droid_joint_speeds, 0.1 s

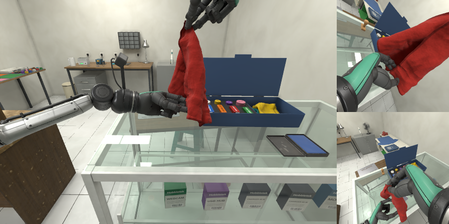R joints 137 28 -89 83 -100 91 -68, 553 -59 386, 43 43 -79, 70 -71 0, 0, tips 14 34 125, 24 47 125, 6 47 124, -10 43 56, -22 42 51. L joints 86 44 -77 97 127 -32 50, 517 -50 179, -35 -92 -17, -92 32 22, 34, tips 15 -22 124, 24 -71 126, 7 -71 125, -10 -40 66, -22 -39 60. Torso joints 289. Base. Head 0 23. Camera 129 0 366, 89 0 -46, 0 -100 0

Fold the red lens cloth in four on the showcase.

[0.00, 0.00, 0.00, 0.00, 0.00, 0.00, 0.00, 1.00, 0.000, 0.000, 0.000, 0.000, 0.000, 0.000, 0.000, 0.000, 0.000, 0.000, 0.000, 0.000, 0.000, 0.000, 0.000, 0.00, 0.00, 0.00, 0.00, 0.00, 0.00, 0.00, 0.64, 0.000, 0.000, 0.000, 0.000, 0.000, 0.000, 0.000, 0.000, 0.000, 0.000, 0.000, 0.000, 0.000, 0.000, 0.000, 0.000, 0.000, 0.000, 0.00, 0.00, 0.00]
